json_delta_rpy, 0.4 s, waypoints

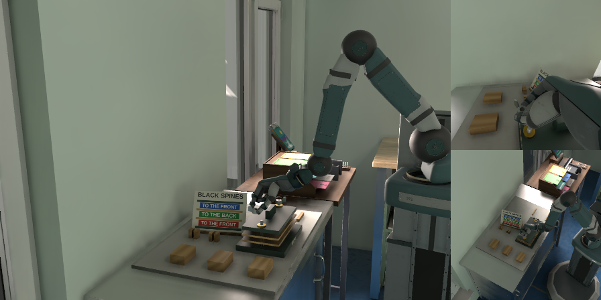R 287 -446 159, 61 -23 -76, -28 -96 7, 6, tips 17 32 125, 16 62 126, 7 44 64. Base. Camera 1493 267 667, -80 -55 -22, -56 83 -2

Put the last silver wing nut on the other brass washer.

{"arm": {"position": {"x": -2.9, "y": 0.8, "z": 2.0}, "rotation": {"roll": 0.0, "pitch": -0.2, "yaw": 0.0}, "grip": 0.00, "thumb": {"thumb_x": 0.6, "thumb_y": 7.8, "thumb_z": -2.0}, "index": {"index_x": 1.0, "index_y": -8.0, "index_z": -2.1}, "middle": {"middle_x": 0.0, "middle_y": 0.0, "middle_z": 0.2}}, "base": {"forward": -36.2, "left": -0.7, "turn_left": 1.8}}
